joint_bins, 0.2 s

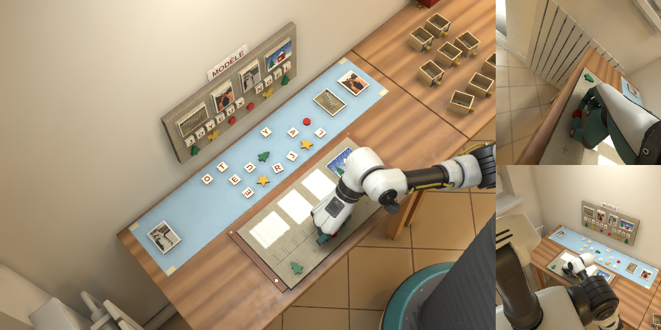R joints 1 17 113 32 -77 -22, 431 -244 17, 0 0 -100, 86 51 0, 8, tips 18 31 106, 18 63 108, 6 44 66, -10 42 59, -21 41 53. Torso joints 370. Base. Camera 623 213 1298, -2 -48 -88, -98 19 -8

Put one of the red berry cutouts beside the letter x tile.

128 128 128 128 128 128 26 128 125 129 128 131 129 128 128 128 128 128 128 128 128 128 128 128 128 128
